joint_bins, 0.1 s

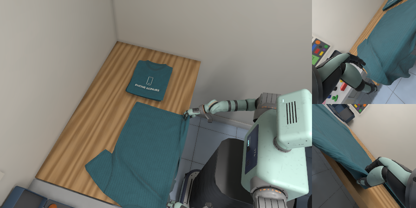R joints -17 39 -11 115 33 -33 17, 368 -296 833, 33 9 -94, 91 24 34, 0, tips 13 29 105, 18 41 105, 4 41 106. L joints -18 33 1 144 53 -88 35, 307 277 941, 10 1 -99, -97 23 -10, 61, tips 13 -2 104, 18 -76 105, 4 -76 105. Torso joints 327. Base. Camera 412 463 2061, 12 -54 -83, -96 -29 5

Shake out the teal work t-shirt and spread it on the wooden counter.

125 129 129 129 128 130 127 0 128 128 128 128 128 128 128 128 128 128 128 128 128 128 128 128 195 128 128 128 128 128 128 128 128 128 128 128 128 128
